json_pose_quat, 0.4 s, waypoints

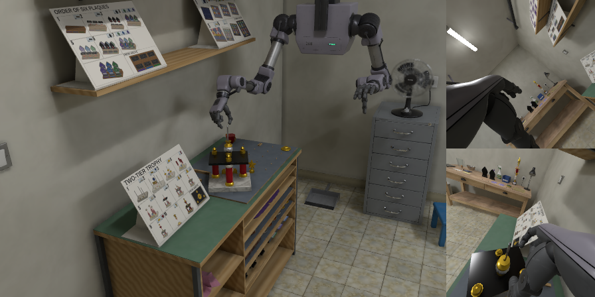R 604 -313 310, 5 30 -95, 98 -20 -1, 38, tips 15 10 115, 24 83 117, 5 43 74, -11 40 66, -27 37 60. L 421 286 427, 76 4 -65, -65 20 -74, 96, tips 15 12 123, 26 -105 124, 5 -106 125, -16 -106 122, -40 -102 103. Base. Camera 2275 594 975, -81 -45 -38, -47 88 -4
{"right": {"position": [0.604, -0.313, 0.310], "rotation": [0.102, -0.765, -0.625, -0.114], "gripper": 0.038, "thumb": [0.015, 0.010, 0.115], "index": [0.024, 0.083, 0.117], "middle": [0.005, 0.043, 0.074], "ring": [-0.011, 0.040, 0.066], "little": [-0.027, 0.037, 0.060]}, "left": {"position": [0.421, 0.286, 0.427], "rotation": [0.333, -0.580, 0.700, -0.249], "gripper": 0.096, "thumb": [0.015, 0.012, 0.123], "index": [0.026, -0.105, 0.124], "middle": [0.005, -0.106, 0.125], "ring": [-0.016, -0.106, 0.122], "little": [-0.040, -0.102, 0.103]}, "base": [0.000, 0.000, 0.000]}

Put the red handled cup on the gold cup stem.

{"right": {"position": [0.525, -0.380, 0.245], "rotation": [0.096, -0.742, -0.657, -0.090], "gripper": 0.042, "thumb": [0.015, 0.007, 0.120], "index": [0.024, 0.085, 0.120], "middle": [0.005, 0.044, 0.074], "ring": [-0.012, 0.041, 0.065], "little": [-0.027, 0.037, 0.059]}, "left": {"position": [0.420, 0.286, 0.427], "rotation": [0.334, -0.580, 0.700, -0.248]}}
